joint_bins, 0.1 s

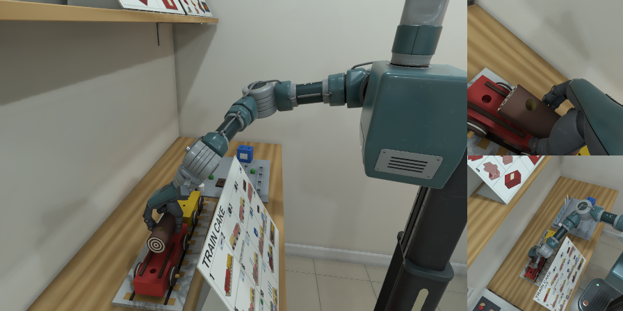R joints 79 3 -103 84 44 -67 83, 544 175 122, -3 -1 -100, 98 22 -3, 44, tips 15 16 125, 24 74 125, 6 75 125, -10 41 61, -21 40 55. Torso joints 794. Base. Camera 191 674 615, 29 -86 -43, -94 -33 3

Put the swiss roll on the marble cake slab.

121 121 134 119 123 125 124 77 128 128 128 128 128 128 128 128 128 128 128 128 128 128 128 128 128 128 128
